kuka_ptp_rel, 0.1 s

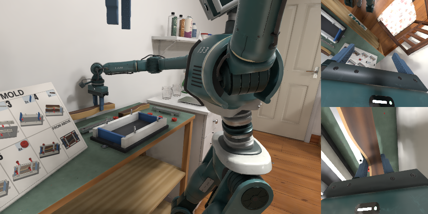R joints 79 39 -83 56 -98 85 -41, 593 -341 927, 1 -1 -100, 85 -53 1, 36. L joints -11 136 47 101 -38 103 -138, 332 252 1308, 0 0 -100, 0 100 0, 110. Torso joints 432. Base. Camera 223 721 1262, 3 -96 -28, -100 -4 4

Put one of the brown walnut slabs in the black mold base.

R: PTP_REL {A1 0.07, A2 3.76, A3 0.28, A4 8.56, A5 0.16, A6 1.08, A7 4.74}
R: GRIP(0.3)
L: PTP_REL {A1 0.03, A2 -0.05, A3 -0.01, A4 0.04, A5 -0.01, A6 0.01, A7 0.01}
